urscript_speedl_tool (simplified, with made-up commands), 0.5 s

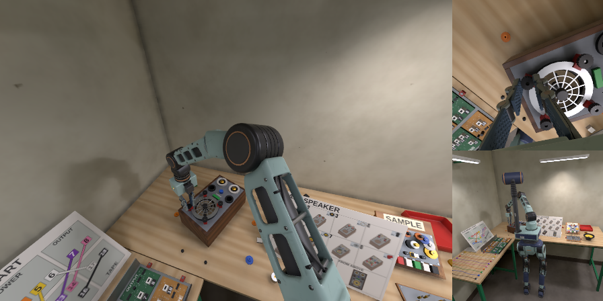R -179 621 448, 0 100 0, 71 0 70, 23. Base. Head 17 35. Camera 1576, 0 57 82, 100 0 0

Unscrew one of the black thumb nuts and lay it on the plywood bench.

speedl(in_tool([-0.001, -0.001, 0.001, 0.01, -0.01, -2.03]), a=5)
rq_move(231)
set_base([0.000, 0.000, 0.000])
set_head([0.00, 0.00])
